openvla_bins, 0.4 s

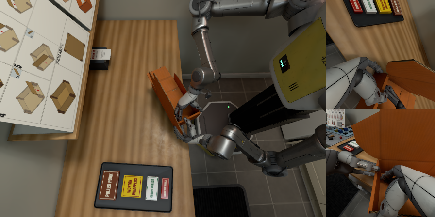R 145 39 808, 35 67 65, -93 32 17, 104, tips 8 -16 131, 25 110 136, 7 110 135, -12 113 131. L 96 73 759, -39 -76 52, 47 -65 -60, 64, tips 14 -24 134, 29 -98 135, 16 -111 135, -12 -87 131. Base. Camera 814, 3 -34 -94

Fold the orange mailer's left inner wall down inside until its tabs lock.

128 128 128 128 128 128 232 128 128 128 128 130 127 128 128 128 129 128 128 128 128 128 128 128 128 121 128 128 128 128 128 128 128 128 128 128 129 128 128 128 128
